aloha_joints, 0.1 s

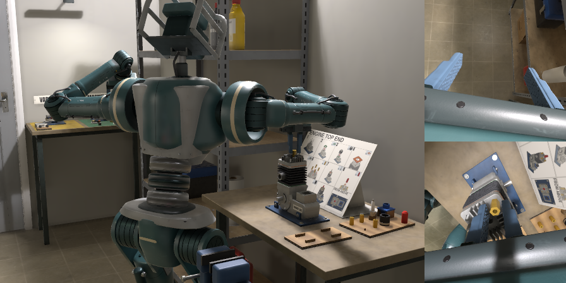R joints 85 32 -81 82 -95 96 9, 533 -163 235, 0 0 -100, 65 -76 0, 21. L joints 123 101 -87 126 -115 105 59, 339 530 422, 46 49 -74, 72 -69 0, 95. Torso joints 419. Base. Camera -1178 -864 612, 83 52 -18, 53 -85 -1
[2.143, 1.764, -1.516, 2.200, -2.005, 1.832, 1.021, 0.86, 1.484, 0.558, -1.407, 1.429, -1.662, 1.676, 0.154, 0.19, 0.419, 0.000, 0.000, 0.000]

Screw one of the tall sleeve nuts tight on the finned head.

[2.143, 1.764, -1.516, 2.201, -2.005, 1.832, 1.021, 0.86, 1.490, 0.560, -1.417, 1.430, -1.656, 1.669, -0.358, 0.19, 0.419, 0.000, 0.000, 0.000]
